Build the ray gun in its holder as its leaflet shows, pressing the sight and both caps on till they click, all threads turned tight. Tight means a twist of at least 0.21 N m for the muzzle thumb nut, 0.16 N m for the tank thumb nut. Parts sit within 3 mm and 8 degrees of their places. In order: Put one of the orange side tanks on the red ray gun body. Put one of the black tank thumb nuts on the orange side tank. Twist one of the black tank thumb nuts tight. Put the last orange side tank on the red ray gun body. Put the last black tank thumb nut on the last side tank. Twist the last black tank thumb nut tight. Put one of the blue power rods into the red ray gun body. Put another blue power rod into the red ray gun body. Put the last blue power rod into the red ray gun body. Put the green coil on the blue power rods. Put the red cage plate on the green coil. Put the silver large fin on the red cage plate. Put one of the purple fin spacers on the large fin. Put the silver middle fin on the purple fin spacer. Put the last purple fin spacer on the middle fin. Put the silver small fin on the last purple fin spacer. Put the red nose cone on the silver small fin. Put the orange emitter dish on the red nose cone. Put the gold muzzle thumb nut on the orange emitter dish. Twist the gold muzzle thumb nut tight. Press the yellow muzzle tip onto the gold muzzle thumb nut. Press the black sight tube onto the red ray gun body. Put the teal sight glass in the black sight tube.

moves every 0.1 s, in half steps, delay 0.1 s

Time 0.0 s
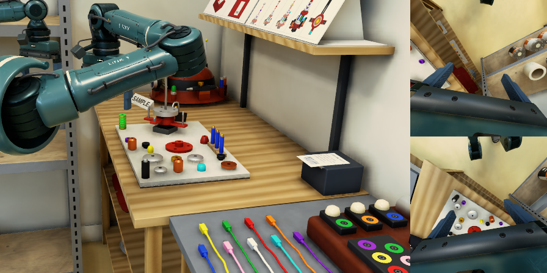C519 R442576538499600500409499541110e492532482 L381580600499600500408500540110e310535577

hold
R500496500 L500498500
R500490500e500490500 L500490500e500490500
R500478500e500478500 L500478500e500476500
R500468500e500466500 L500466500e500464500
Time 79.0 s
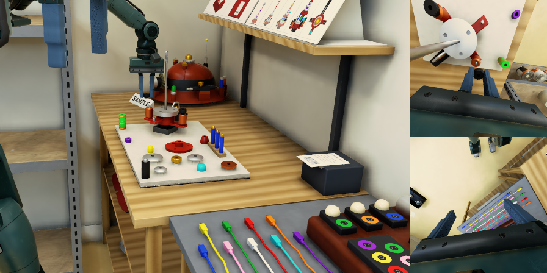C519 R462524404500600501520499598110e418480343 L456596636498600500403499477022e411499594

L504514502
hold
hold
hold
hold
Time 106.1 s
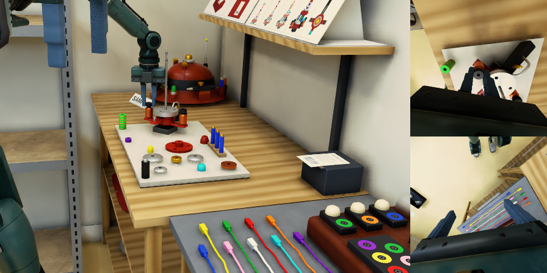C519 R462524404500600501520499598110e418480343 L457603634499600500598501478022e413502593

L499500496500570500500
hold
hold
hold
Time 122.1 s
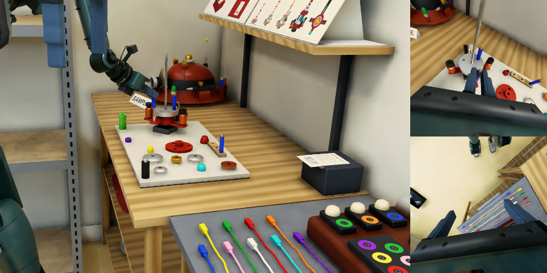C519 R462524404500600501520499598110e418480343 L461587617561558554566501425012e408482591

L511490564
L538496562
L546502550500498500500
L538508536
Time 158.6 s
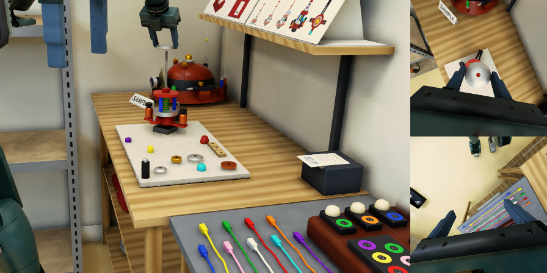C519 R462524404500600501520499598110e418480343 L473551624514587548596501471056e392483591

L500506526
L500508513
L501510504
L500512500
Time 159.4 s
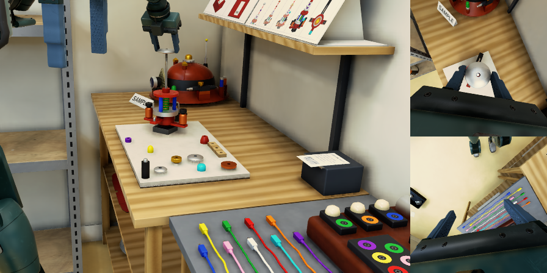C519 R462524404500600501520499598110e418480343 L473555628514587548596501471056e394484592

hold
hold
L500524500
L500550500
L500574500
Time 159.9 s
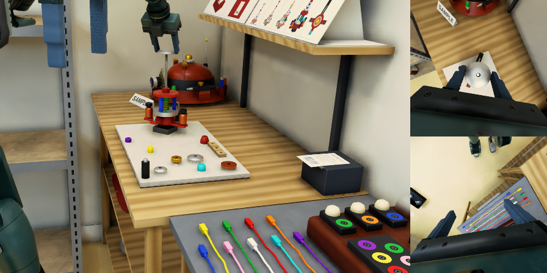C519 R462524404500600501520499598110e418480343 L473559628514587548596501471056e395485592

L500586500e525528508
L500594500
L500590500
L499566498
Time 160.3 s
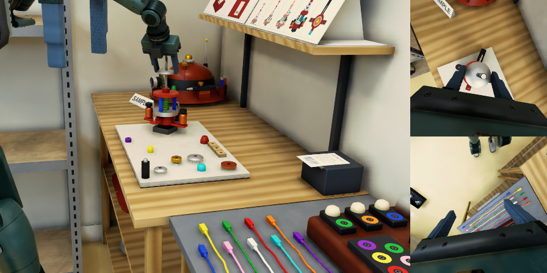C519 R462524404500600501520499598110e418480343 L473577628514587548596501471056e402491593

L499534498
L500512500
L500504500500500500510
hold
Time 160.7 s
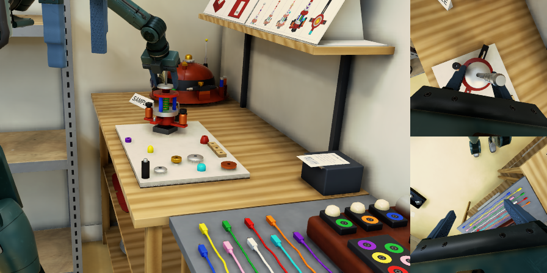C519 R462524404500600501520499598110e418480343 L472584628514586548596501471056e404492593

hold
hold
L499498498
L498488494
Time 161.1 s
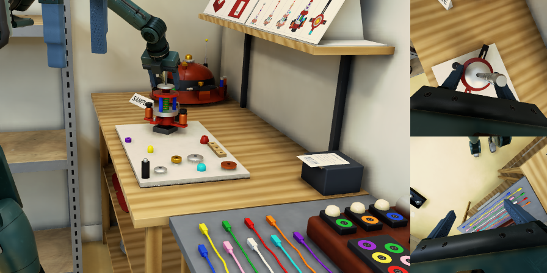C519 R462524404500600501520499598110e418480343 L472584627514587548596501471066e404492593

L497474487
L494458477
L490450472500500500468
L489464470
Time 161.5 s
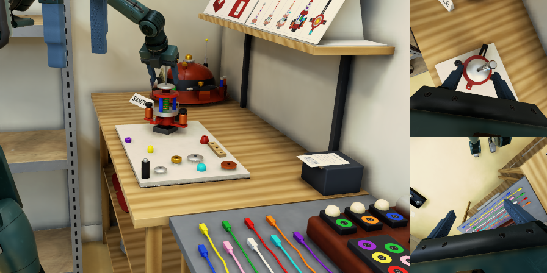C519 R462524404500600501520499598110e418480343 L471576623514586548596501471064e400488593

L484490471
L475526469
L464554462
L456574456
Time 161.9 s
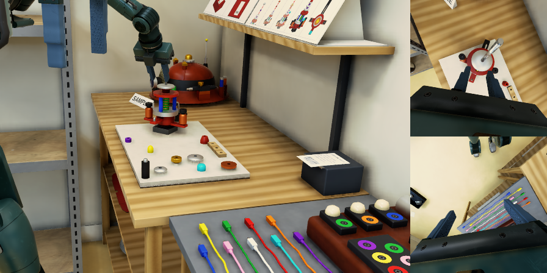C519 R462524404500600501520499598110e418480343 L466580617514586548596501471034e398487592

L453580453e511518504
L451584450e515526506
L451584450
L452582451
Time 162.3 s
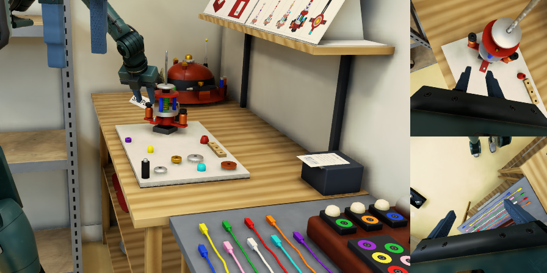C519 R462524404500600501520499598110e418480343 L455597607514586548596501471034e401491593

L452580454
L459570459
L469558469
L482542481
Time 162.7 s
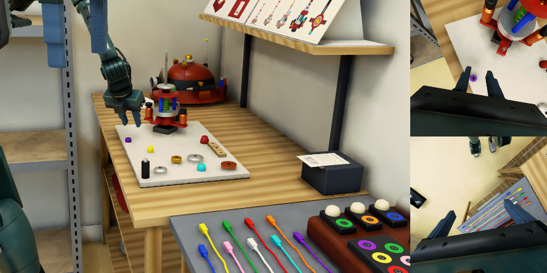C519 R462524404500600501520499598110e418480343 L447612598514586548596501470034e409499594

L492528494
L496514498
hold
hold
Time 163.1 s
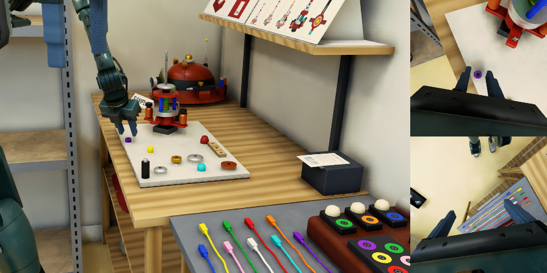C519 R462524404500600501520499598110e418480343 L445615597514586548596501471034e411501594

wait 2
L503512500
L503524500
L502526499
L500520500
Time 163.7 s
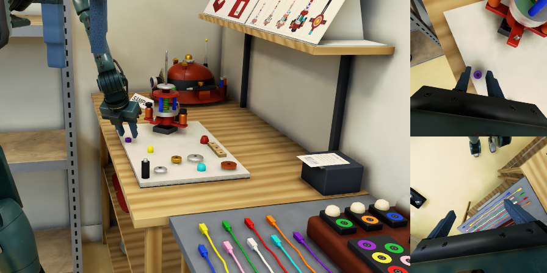C519 R462524404500600501520499598110e418480343 L446619597514586548596501471034e413504593

hold
hold
hold
L500500500500500500477
hold
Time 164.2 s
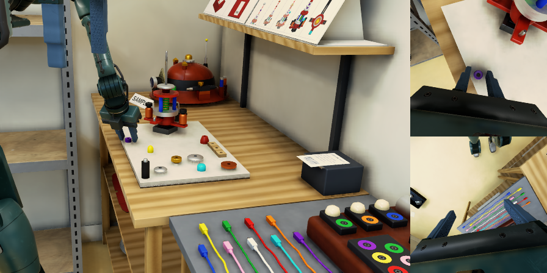C519 R462524404500600501520499598110e418480343 L446620597514586548596501471034e414505593

hold
hold
hold
hold
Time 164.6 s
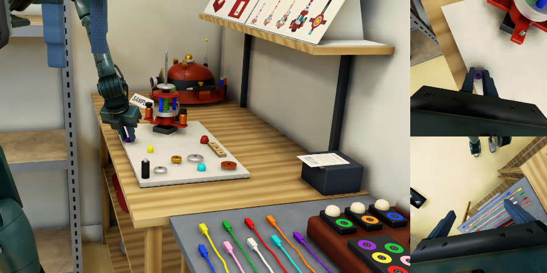C519 R462524404500600501520499598110e418480343 L446620597514586548596501471018e414505593

L500492500
L501480502500500500490
L509456508500502500500
L518434519500504500500
L527416530500506500500
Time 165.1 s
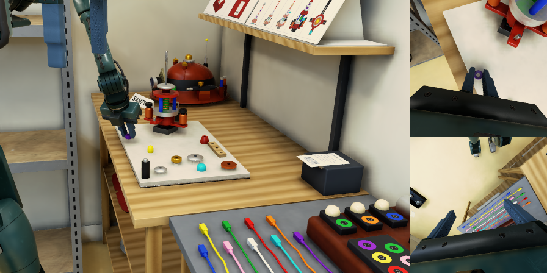C519 R462524404500600501520499598110e418480343 L447614598515586548595501470018e409499594

L531406534500506500500e442444496
L532404536500506500500
L533402537500506500500
L533404537500508500500
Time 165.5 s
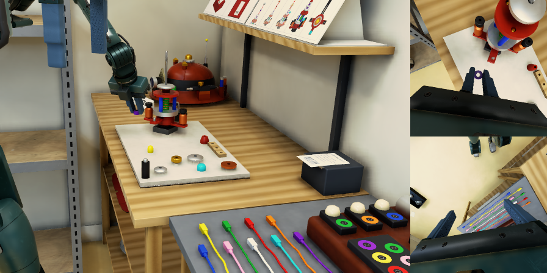C519 R462524404500600501520499598110e418480343 L454595605516587547594501466018e398487593

L535404539501508502500e463460486
L533404540501508502500
L533404537500508500500
L533404537500506500500
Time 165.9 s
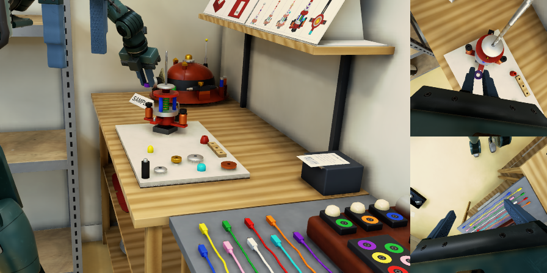C519 R462524404500600501520499598110e418480343 L461574613518587546592501461018e391479590

L533404537500506500500e481482490
L531414534500506500500
L526426528500506500500
L521444522500506500500
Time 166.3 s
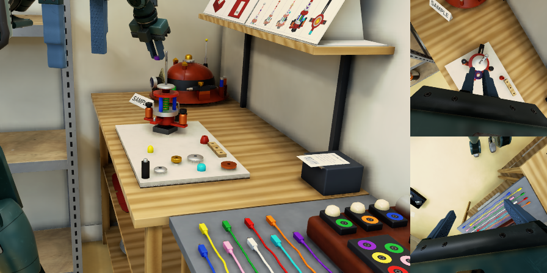C519 R462524404500600501520499598110e418480343 L468555620520587545590501457018e388476588

L514464517
L510484512
L505504506
L501514502
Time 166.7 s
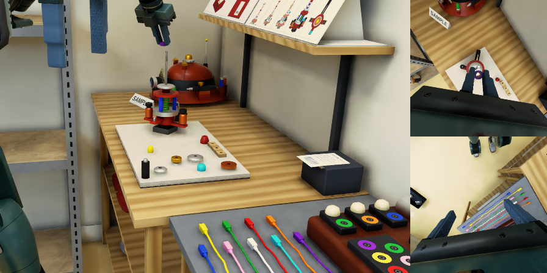C519 R462524404500600501520499598110e418480343 L471549624521587545589501455018e389476588

hold
hold
hold
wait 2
L507504515
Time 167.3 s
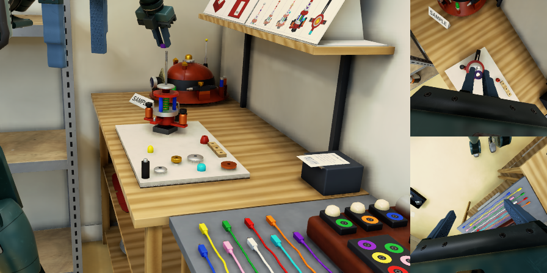C519 R462524404500600501520499598110e418480343 L471550624521587545589501455018e389476588

L513506525
L511510522500502500500
L507510512
L503512503502500499500
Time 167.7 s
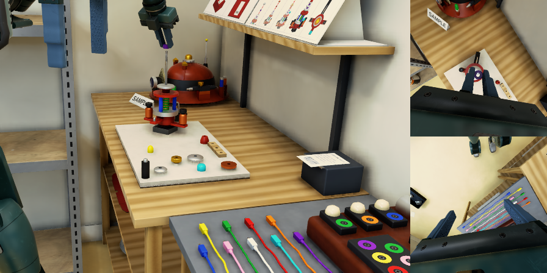C519 R462524404500600501520499598110e418480343 L473552628522587545589501455018e391478589

L500512500
L500514500
L500514500
hold
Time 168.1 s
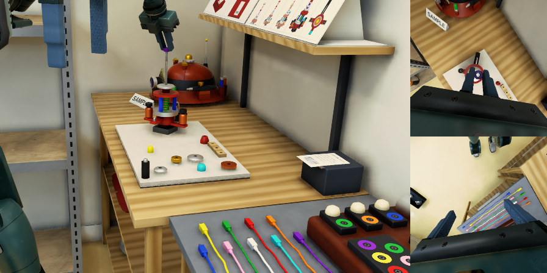C519 R462524404500600501520499598110e418480343 L473555628522587545589501455018e392479590

hold
L500500500
hold
L500504500
L500522500
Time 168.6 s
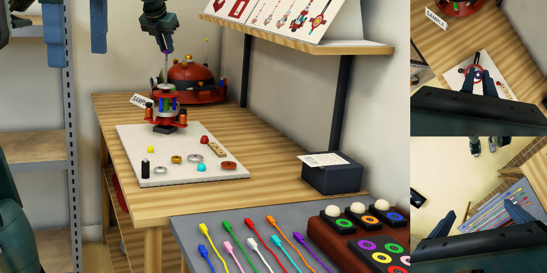C519 R462524404500600501520499598110e418480343 L473555628522587545589501455018e393479590

L500544500
L500566500
L500578500
L500586500
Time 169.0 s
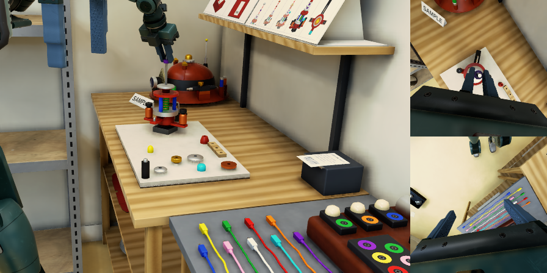C519 R462524404500600501520499598110e418480343 L473568628522587545589501455018e397482591

L498582501
L500558500
L500530500
L500512500
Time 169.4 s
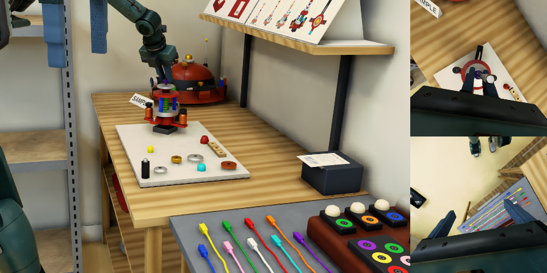C519 R462524404500600501520499598110e418480343 L473580628522586545589501455018e402487592

L500504500500500500510
hold
hold
hold
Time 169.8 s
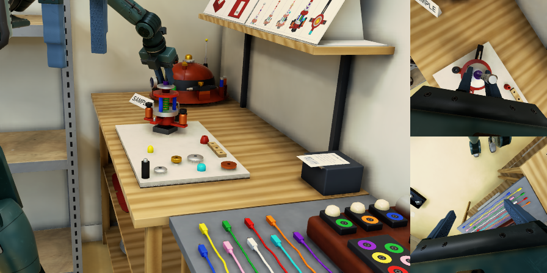C519 R462524404500600501520499598110e418480343 L473581628522586545589501455028e402487592

L499498498
L496486493
L494474487500500500533
L494468477e476486496
L497474468
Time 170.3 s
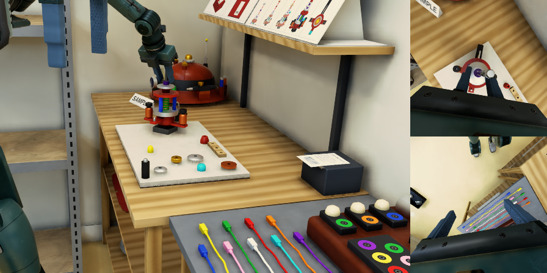C519 R462524404500600501520499598110e418480343 L472577626522586545589501455041e399485592

L508498457500502500500
L522524445500506500500
L535548430498508501500
L542556419498506501500
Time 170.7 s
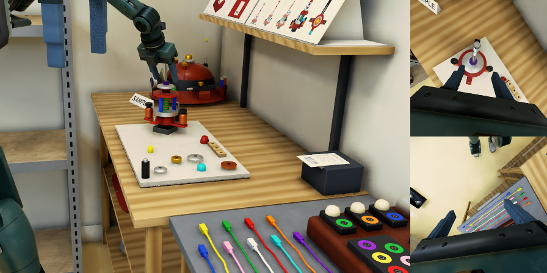C519 R462524404500600501520499598110e418480343 L474578616523586545588501452061e402488593

L544560412500506500500
L544560412500508500500
L544560412500508500500
L545560413500508500500
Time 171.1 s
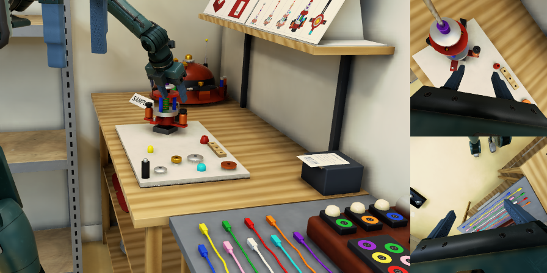C519 R462524404500600501520499598110e418480343 L483591597525587543585501448061e414500593

L545560413500508500500
L544560415500508500500
L543558413500508500500
L541556417500506500500
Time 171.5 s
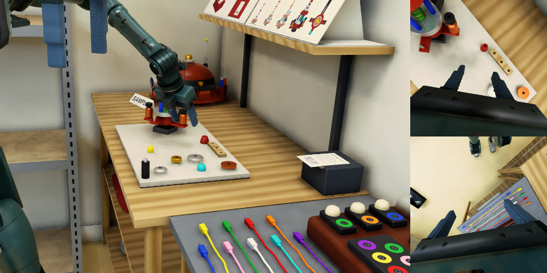C519 R462524404500600501520499598110e418480343 L492604579527587541582501443061e426516589

L535550430499506498500
L528540446e540540473
L516532469500504500500
L507522486
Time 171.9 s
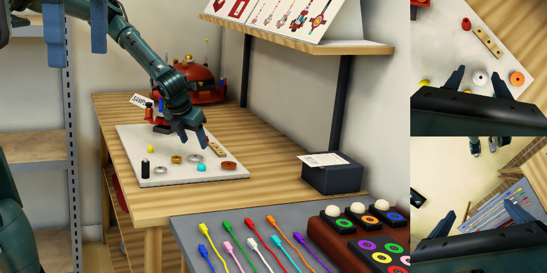C519 R462524404500600501520499598110e418480343 L499614565529587540580501440061e434526583

L500516497
hold
hold
hold
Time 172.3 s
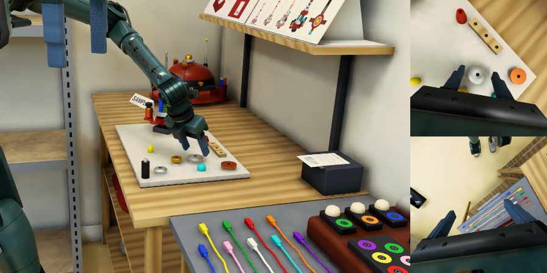C519 R462524404500600501520499598110e418480343 L499616564529587540580501440061e435527583

hold
L500512500
L500522500
L499524498
L500518500
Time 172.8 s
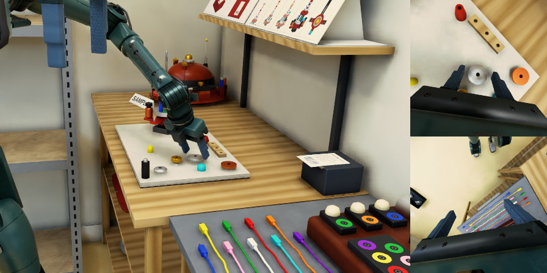C519 R462524404500600501520499598110e418480343 L499620564529587540580501439061e435529582

L500510500
hold
hold
L500500500502500499475
hold
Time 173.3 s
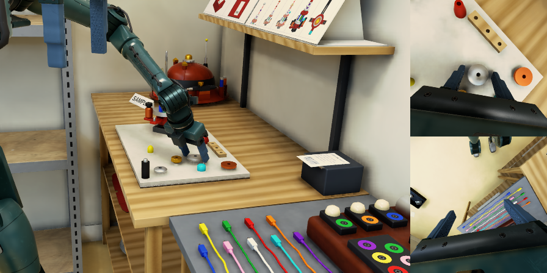C519 R462524404500600501520499598110e418480343 L499621564529587540580501439060e436530581

hold
hold
hold
hold
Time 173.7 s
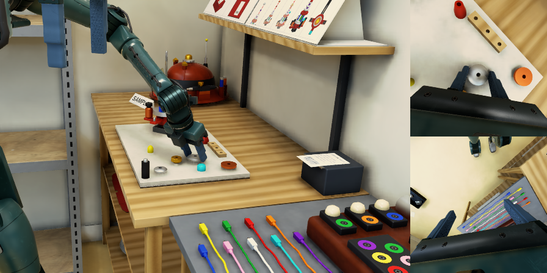C519 R462524404500600501520499598110e418480343 L499621564530586541580501439045e436530581

L500492500
L498478501
L493460514
L483442532
L474428550
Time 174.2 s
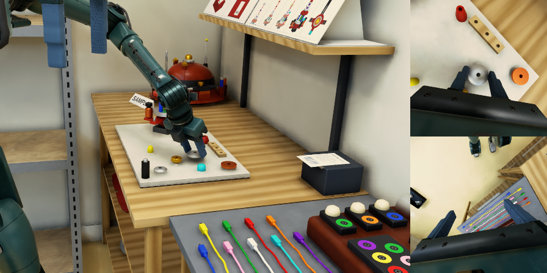C519 R462524404500600501520499598110e418480343 L498615566530586541580501440045e432524585

L467422561
L465418565
L464416566
L464416566
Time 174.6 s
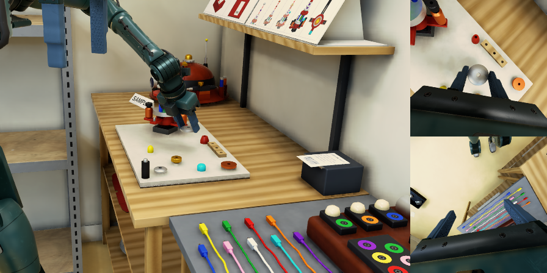C519 R462524404500600501520499598110e418480343 L492599579530586540580501440045e420508592

L464416566
L464418566
L464418566
L464416566
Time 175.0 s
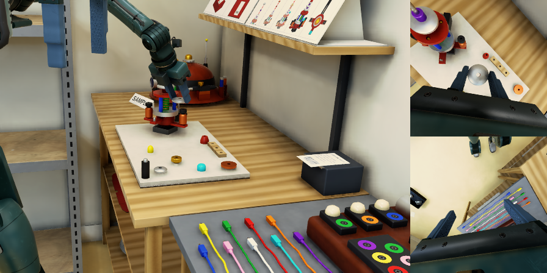C519 R462524404500600501520499598110e418480343 L484581593530586540580501440045e406492593

L465416568e429444489
L465416568
L464418566
L466422562
